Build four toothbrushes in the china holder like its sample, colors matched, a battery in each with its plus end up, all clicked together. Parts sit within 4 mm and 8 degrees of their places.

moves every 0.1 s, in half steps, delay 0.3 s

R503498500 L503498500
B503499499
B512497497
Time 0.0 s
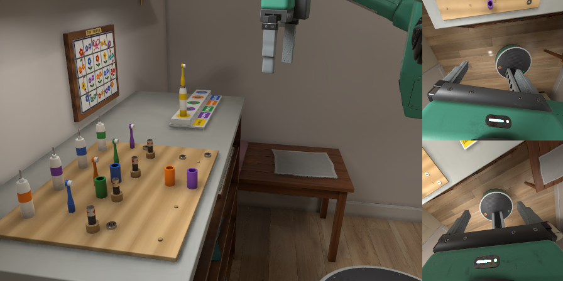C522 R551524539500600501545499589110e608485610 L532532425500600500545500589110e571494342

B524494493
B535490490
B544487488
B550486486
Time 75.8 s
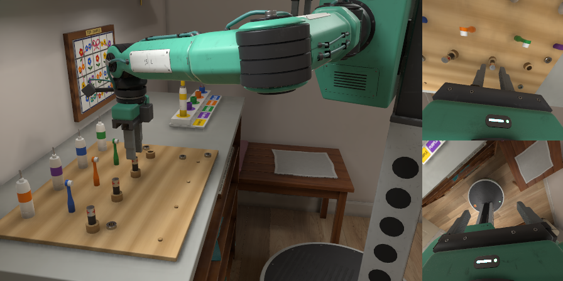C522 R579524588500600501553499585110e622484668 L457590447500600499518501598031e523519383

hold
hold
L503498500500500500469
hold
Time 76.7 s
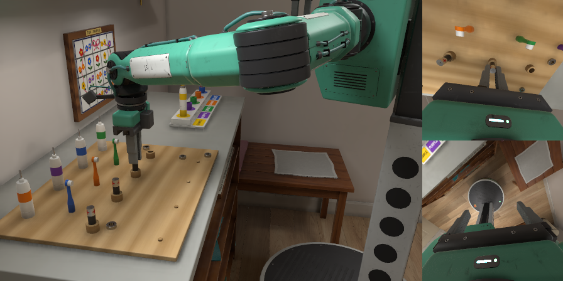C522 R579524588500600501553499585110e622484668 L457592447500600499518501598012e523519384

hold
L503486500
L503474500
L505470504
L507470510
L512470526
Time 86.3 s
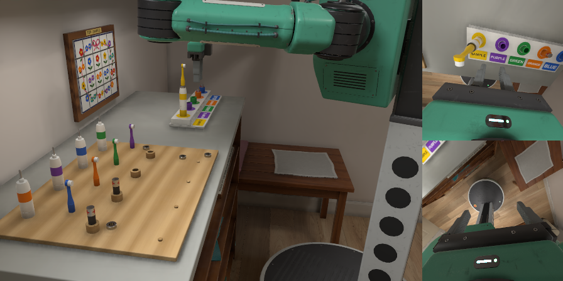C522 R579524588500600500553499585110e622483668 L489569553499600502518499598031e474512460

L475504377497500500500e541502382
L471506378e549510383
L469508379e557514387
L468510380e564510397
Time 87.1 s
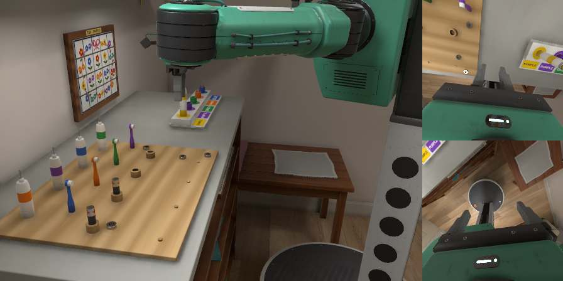C522 R579524588500600501553499585110e622483668 L477571499500600500518500598031e495516408

L463512384
L464512385
L466510384
L466508384
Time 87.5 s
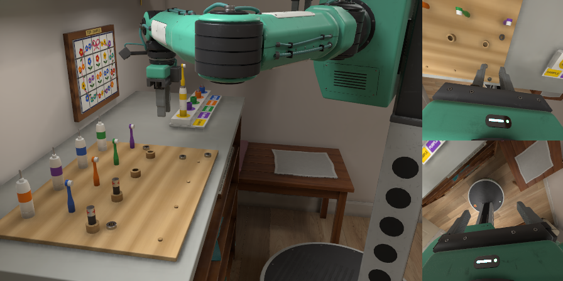C522 R579524588500600501553499585110e622483668 L469575473500600500518500598031e512518391

L466508384e554504469
Re498504501 L466510384e548508475
L469512389e540506481
L472512399e532504487
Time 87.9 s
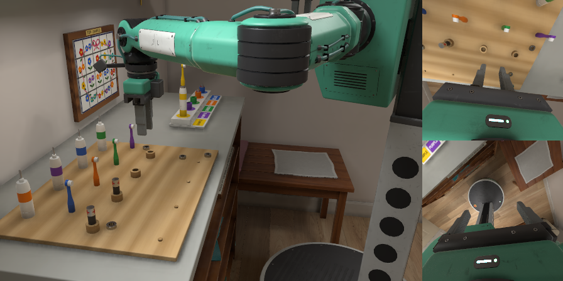C522 R579524588500600501553499585110e622484668 L461577447500600500518500598031e526518382

L478516412e520500490
L483522436e514498495
L490524458
L496524478
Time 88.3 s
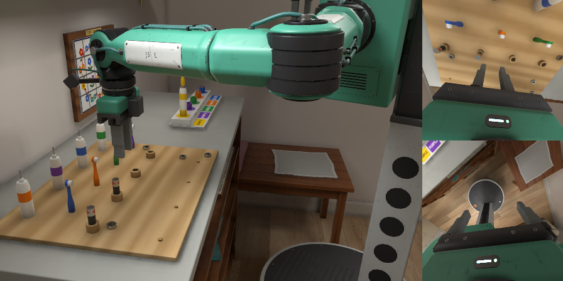C522 R579524588500600501553499585110e622484668 L454581425501600500518500598031e534519378

L501520494
L503510500
hold
hold
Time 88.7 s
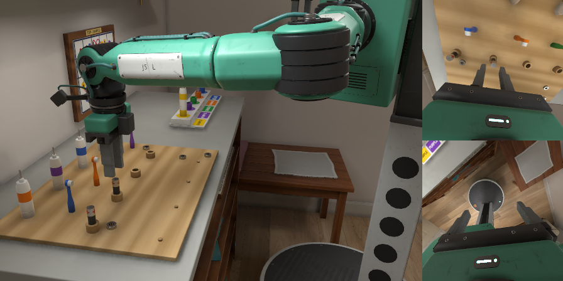C522 R579524588500600501553499585110e622484668 L453587419501600500518500598031e535519378

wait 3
L504496505
hold
hold
L504498502
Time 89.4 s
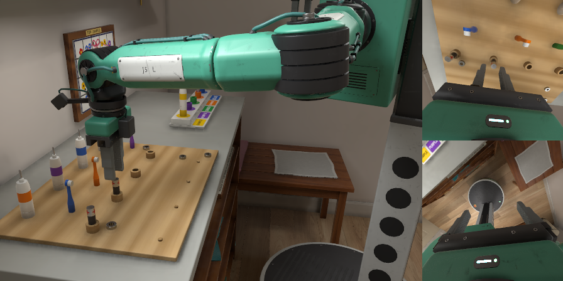C522 R579524588500600501553499585110e622484668 L453587419500600500518500598031e535519378

L504504502
L503510500
L503516500
L504520502
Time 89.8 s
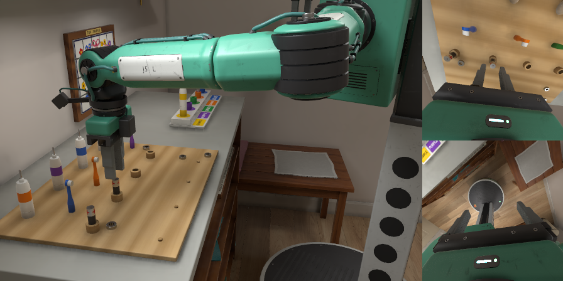C522 R579524588500600501553499585110e622484668 L453587419500600500518500598031e535519378

L502516503
L503510500
hold
hold
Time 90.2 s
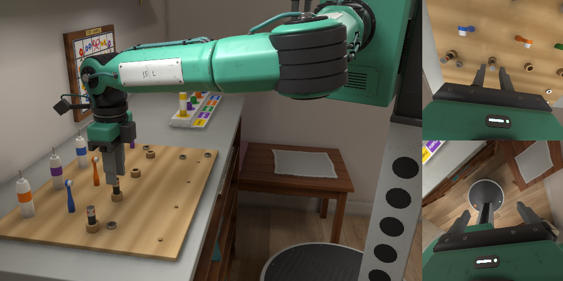C522 R579524588500600501553499585110e622484668 L453591420500600500518500598031e534519378

L503498500498500501469
L501498502
hold
hold
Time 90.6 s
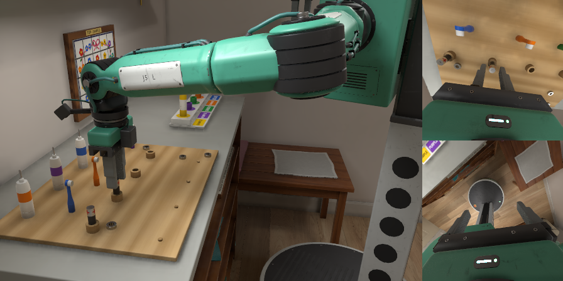C522 R579524588500600501553499585110e622484668 L453592420500600499518501598031e534519378

hold
hold
L503484500
L503472500
L505468504
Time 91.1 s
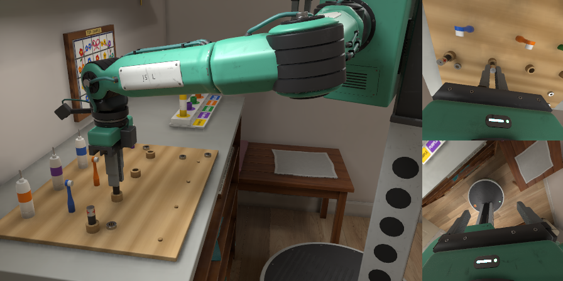C522 R579524588500600501553499585110e622484668 L453593420500600499518501598012e534519378

L505470511
L512470531
L519468553
L525464576
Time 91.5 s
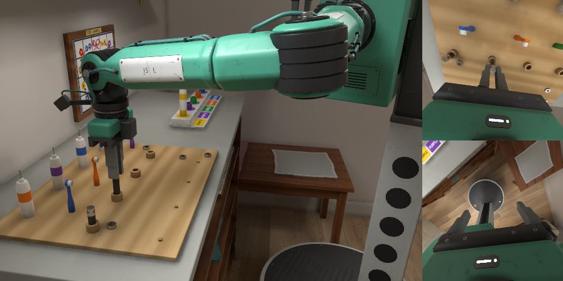C522 R579524588500600501553499585110e622484668 L453587421500600499518501598012e535519378

L534460594e473504514
L538460608e463506517
L540462614502500499500
L542464616
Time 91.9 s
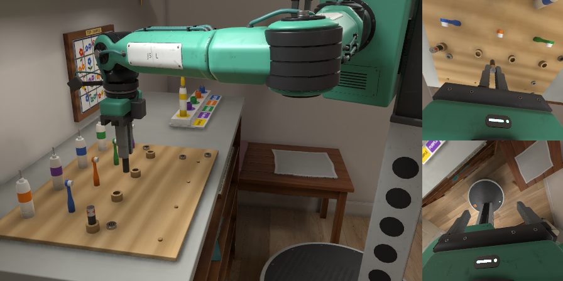C522 R579524588501600501553499585110e622484668 L458579436500600499518501598012e531519379

L543468617
L544474619
L544478619
L544480619e422490563
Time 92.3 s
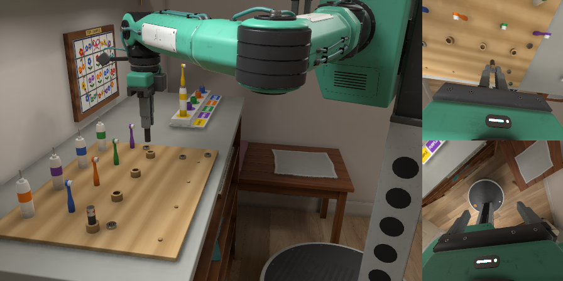C522 R579524588500600501553499585110e622484668 L466572462500600499518501598012e519518386

Re500498500 L547484619503500500500e421484572
L545490620e419486583
L543492622e420488590
L540496624502500499500e420488605
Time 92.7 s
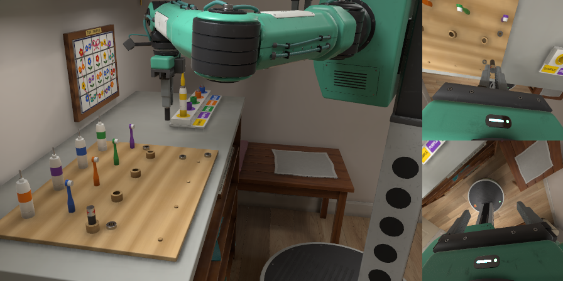C522 R579524588500600501553499585110e622483668 L476568488500600500518501598012e503516399

L537498623e427488614
L535500623503500500500
L532502623503500500500
L524502626
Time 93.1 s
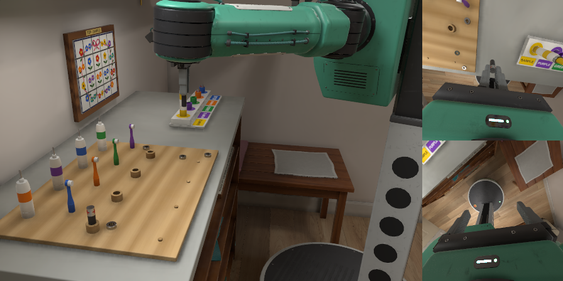C522 R579524588500600501553499585110e622483668 L484568515500600500518500598012e486513422

L519506625
L511506625e474498632
L504506625e484498625
L497508626503500500500e493506623
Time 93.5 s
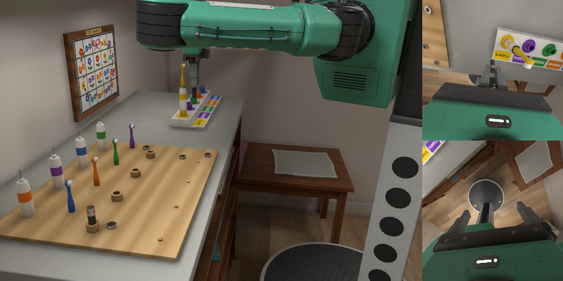C522 R579524588500600501553499585110e622484668 L489569543500600501518499598012e475513451

L490512623e501512618
L485516609e508506607
L484522593
L483524569
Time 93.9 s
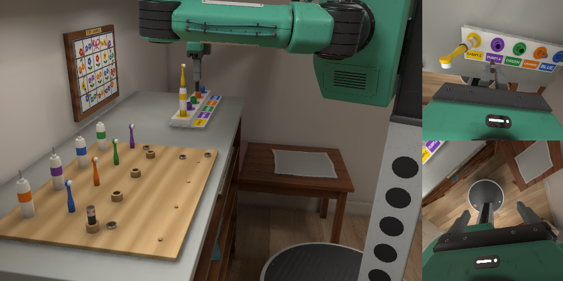C522 R579524588500600501553499585110e622483668 L489571571500600501518499598012e474513478

L487526547
L492528520
L496522505
L498512497
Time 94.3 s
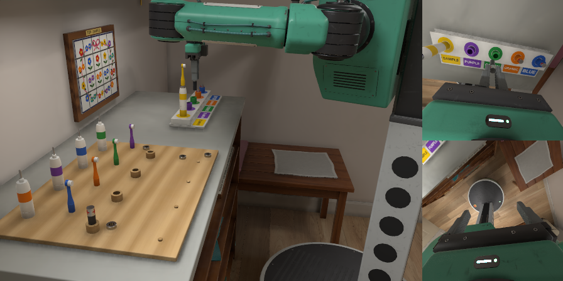C522 R579524588500600501553499585110e622483668 L486576588500600501518499598012e476516494

hold
hold
hold
hold
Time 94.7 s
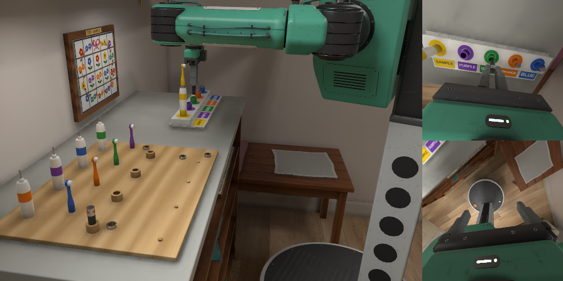C522 R579524588500600501553499585110e622483668 L486580588499600502518498598012e476518495

hold
L501498494
L500498493
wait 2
L502500499
hold
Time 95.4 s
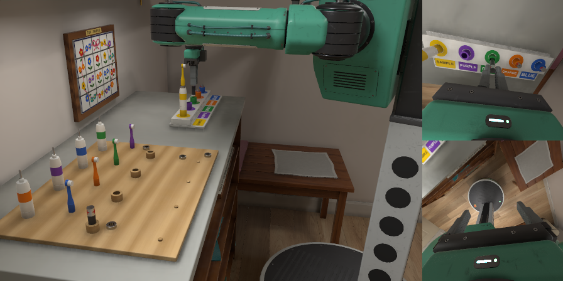C522 R579524588500600501553499585110e622483668 L485580588499600502518498598012e476518494

L502498499
hold
hold
hold
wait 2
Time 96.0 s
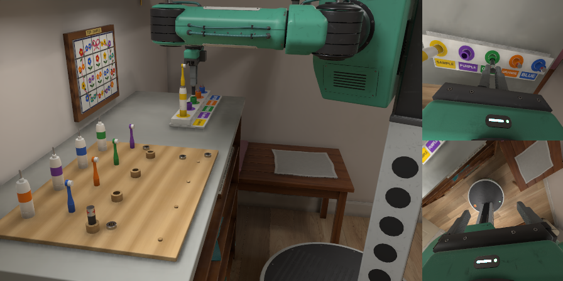C522 R579524588500600501553499585110e622483668 L485580588499600502518499598012e476518494

L500500497
L500502497
L500506497
L502508499
L502510499
L502508499
L499508498
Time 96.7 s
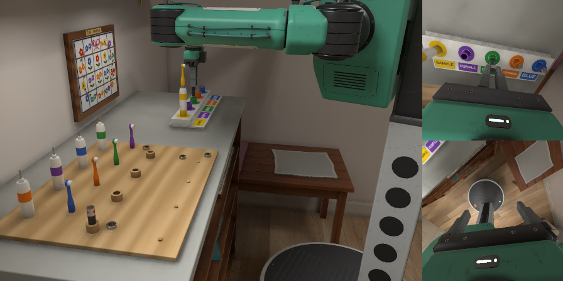C522 R579524588500600501553499585110e622483668 L485582588500600502518499598012e476519494

L499508498
L500510497
L502510499
L502510499
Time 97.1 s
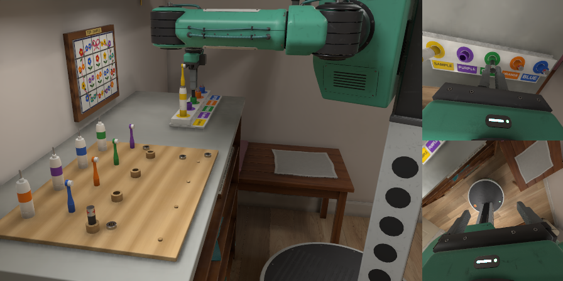C522 R579524588500600501553499585110e622483668 L485584588500600502518499598012e476520495

L502508496
L502508496
L500510497
L502510499
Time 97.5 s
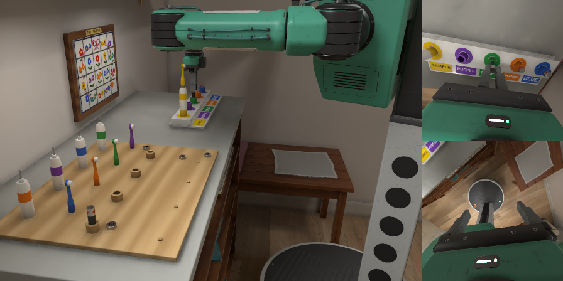C522 R579524588500600501553499585110e622483668 L485586588499600502518499598012e476522495

L502508499
L502508499
L500510497
L500510497
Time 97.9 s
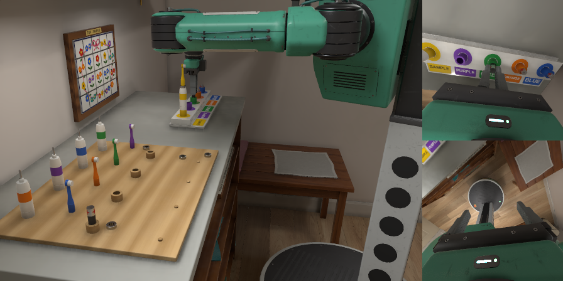C522 R579524588500600501553499585110e622483668 L485589588500600501518499598012e476523495

L500508497
L502506499
hold
hold
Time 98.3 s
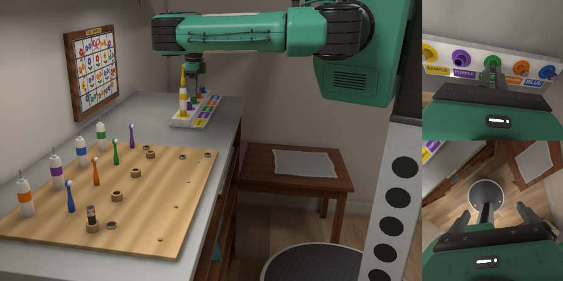C522 R579524588500600501553499585110e622483668 L485591588499600502518499598012e476525495

hold
L500498497500500500519
hold
hold
hold
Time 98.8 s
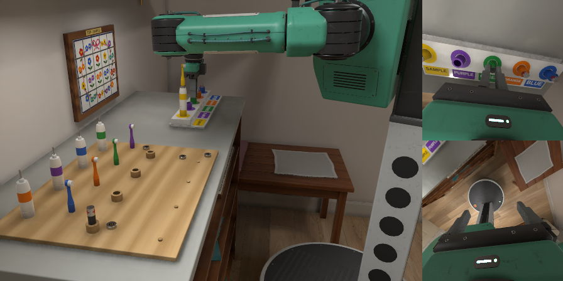C522 R579524588500600501553499585110e622483668 L485592588499600502518499598014e476525495

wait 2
L502486496e500490500
L503472493e499482498
L506456481e495476484
L511444465e492472471
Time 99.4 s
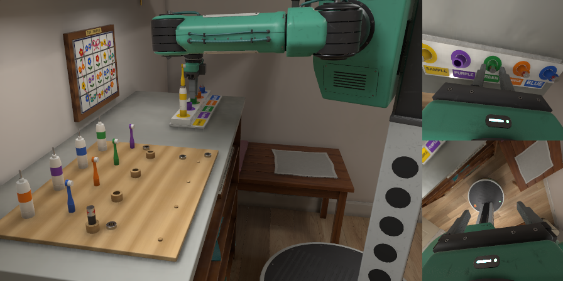C522 R579524588500600501553499585110e622483668 L485592588500600501518499598031e476524495

L513432439
L517434414
L517438397
L516448385
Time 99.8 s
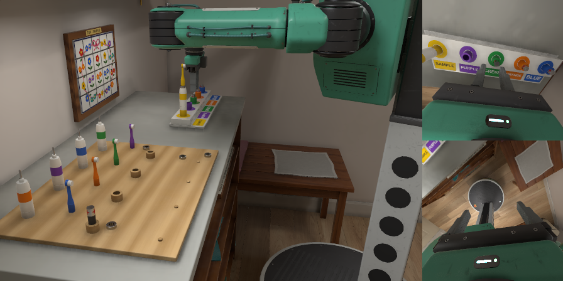C522 R579524588500600501553499585110e622484668 L487582582499600502518499598031e475518487

L511458381e502480390
L507468379e510482387
L500478377
L496484375
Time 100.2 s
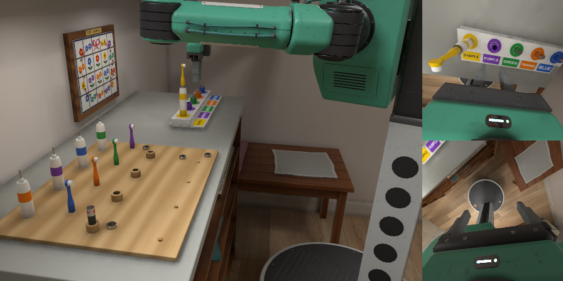C522 R579524588500600501553499585110e622483668 L490569560499600502518498598031e474512464

L489490375497500500500
L483496377
L477502379
L473506377497500500500e563510386
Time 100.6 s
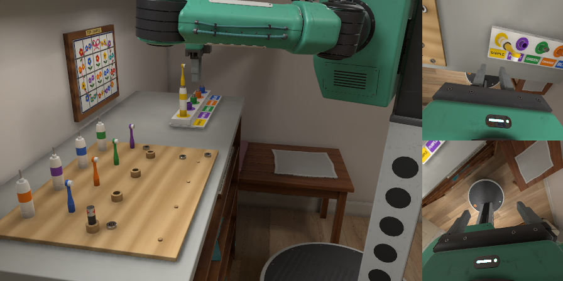C522 R579524588500600501553499585110e622483668 L489564533500600502518498598031e479512436

L469508379e568508396
L467510383
L466514384
L464516385
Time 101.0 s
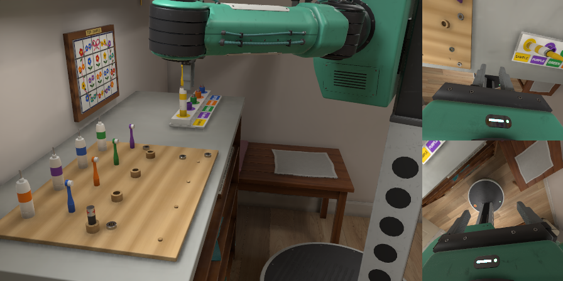C522 R579524588500600501553499585110e622483668 L483565506500600501518499598031e493514410

L462516387
L462516387497500502500
L462514387
L462514387e564510459
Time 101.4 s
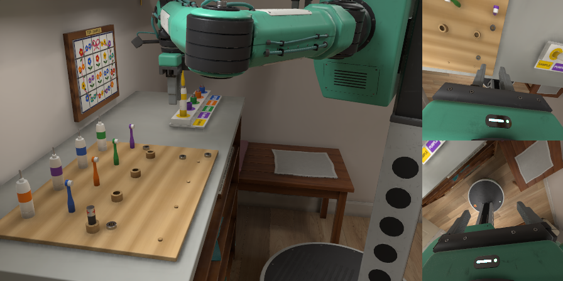C522 R579524588500600501553499585110e622483668 L475569481500600501518499598031e511517392

L464514385e559510465
Re498504501 L464514385e553510471
L464512385
L465512387
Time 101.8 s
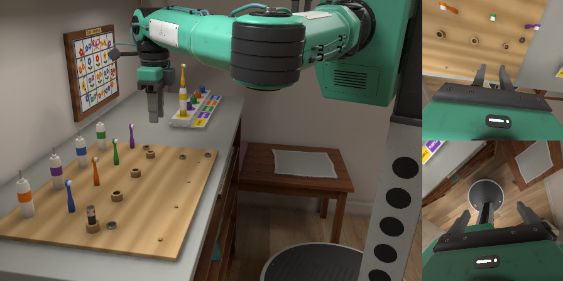C522 R579524588501600501553499585110e622484668 L467573455500600500518500598031e527519382

L467510386
L468510385e526504491
L468512385e516506495
L469514389e512506496
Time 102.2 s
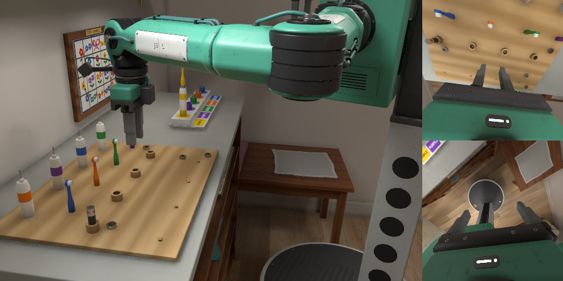C522 R579524588500600501553499585110e622484668 L458576430500600500518500598031e536519377

L475516400
L479518416
L486520439
L491522460
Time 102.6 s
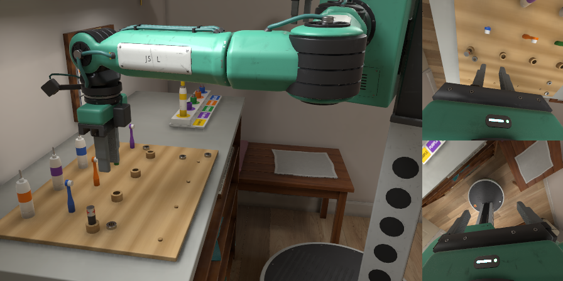C522 R579524588500600501553499585110e622484668 L451579405500600500518500598031e540520376

L496522478
L500520493
L503510500
hold
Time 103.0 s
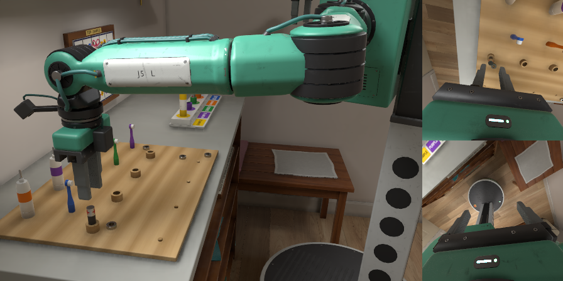C522 R579524588500600501553499585110e622484668 L448585392500600500518500598031e539520376

hold
hold
hold
L502496503
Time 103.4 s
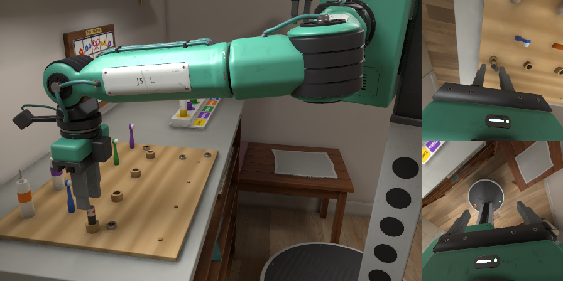C522 R579524588500600501553499585110e622484668 L448587392500600499518501598031e539519376

L504496505
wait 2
L503502500
L501510502
L502516503
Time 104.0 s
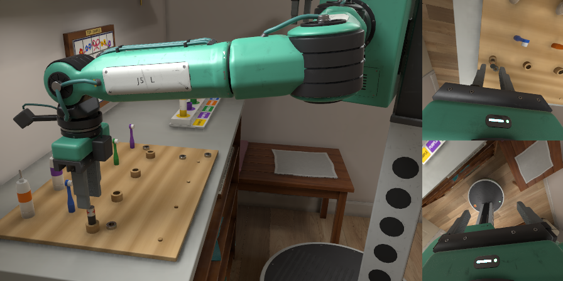C522 R579524588500600501553499585110e622484668 L448587392500600499518501598031e539519376

L504520502
L504518502
L503510500
L501504502
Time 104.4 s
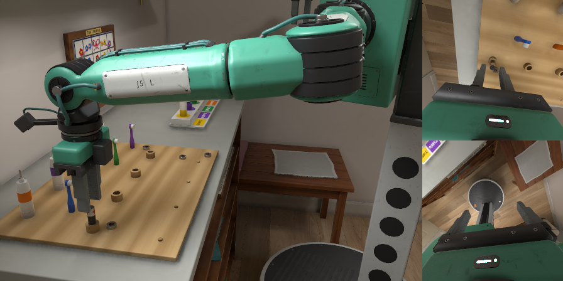C522 R579524588500600501553499585110e622484668 L448590392500600499518501598031e539519376

hold
hold
L503496500500500500469
hold
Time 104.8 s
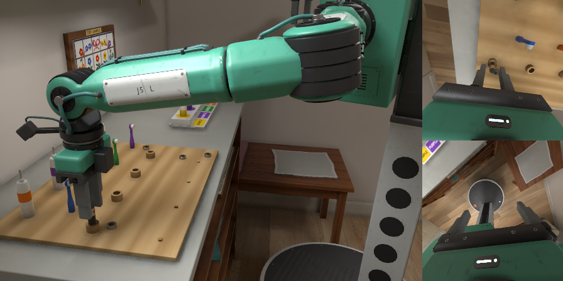C522 R579524588500600501553499585110e622484668 L448593393500600499518501598031e538519377

hold
L503498500
hold
hold
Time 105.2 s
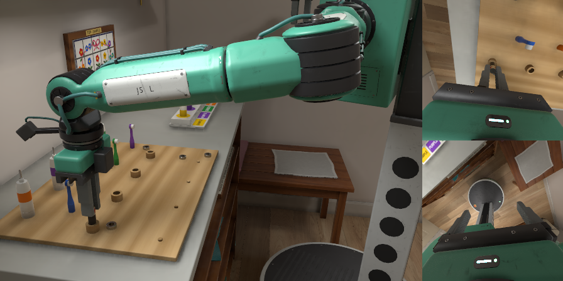C522 R579524588500600501553499585110e622484668 L448592393500600499518501598013e538519377

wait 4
L504486499
L504474499
L505468504
L505468511
L514470529e503508500
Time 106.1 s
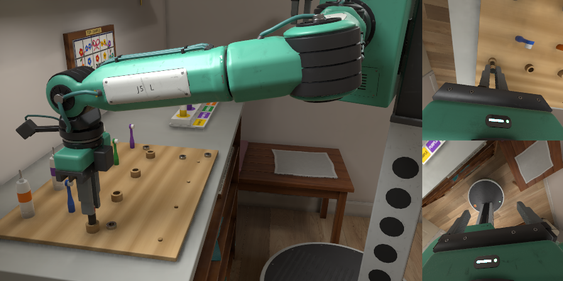C522 R579524588501600501553499585110e622484668 L448590392500600499518501598012e539519376

L521468549
L528464573
L534460594
L537460606
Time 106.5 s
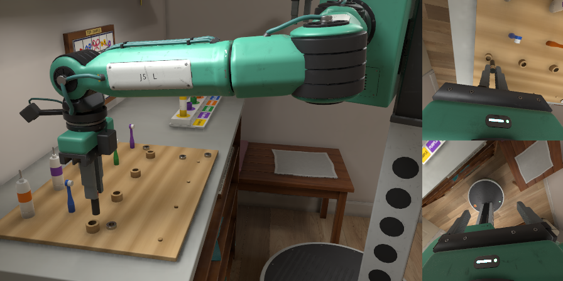C522 R579524588500600501553499585110e622484668 L450584398500600499518501598012e541520376

L540460614e479500508
L543464617e471502511
L541466618e463500514
L541470618e454500521
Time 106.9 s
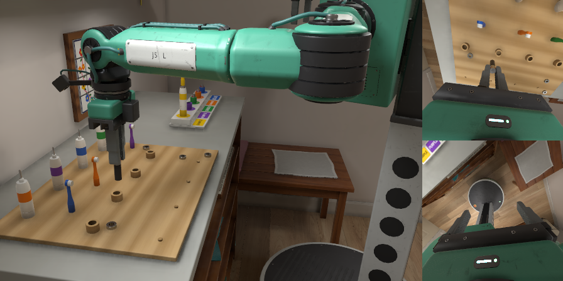C522 R579524588501600501553499585110e622484668 L458576421499600499518501598012e539519376

L541474621502500499500
L541480621
L541482621
L539484622
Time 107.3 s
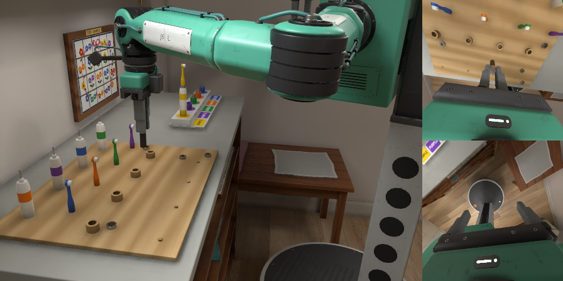C522 R579524588500600501553499585110e622484668 L466569447499600499518501598012e530519380

L539488622
L537492623
L536492622503500500500e413488575
L536494622e414484586
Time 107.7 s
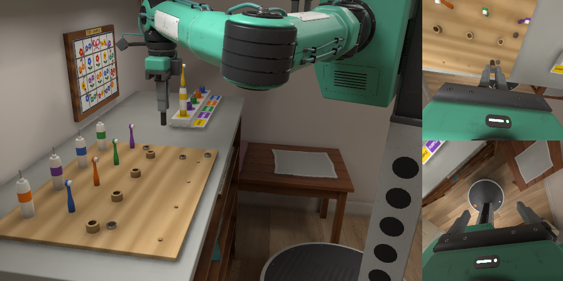C522 R579524588500600501553499585110e621484668 L474566474500600499518501598012e514517390

L536496622
L535498623502500499500
L531498625
L530502624e433490622
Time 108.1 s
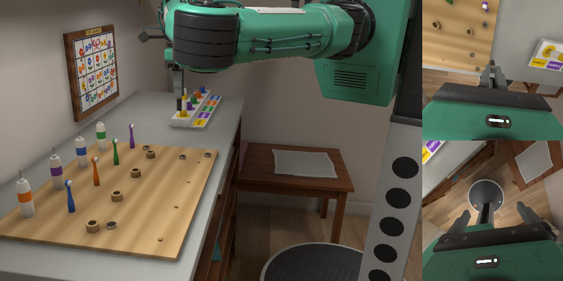C522 R579524588501600501553499585110e621484668 L482566501499600500518500598012e494515409

L527502623e443492623
L523504624e453496626
L519506625e463498633
L510510623e474500628
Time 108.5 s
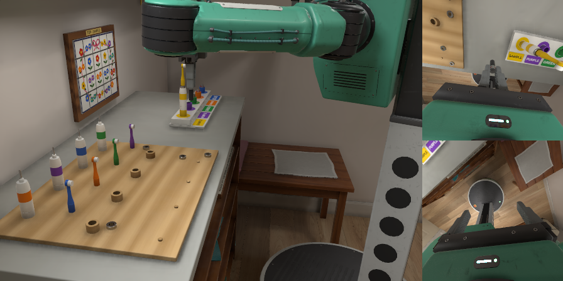C522 R579524588500600501553499585110e621483668 L488566528500600500518500598012e480513435

L498514620503500500500e484506618
L481518603e493510599
L469524579
L465534550
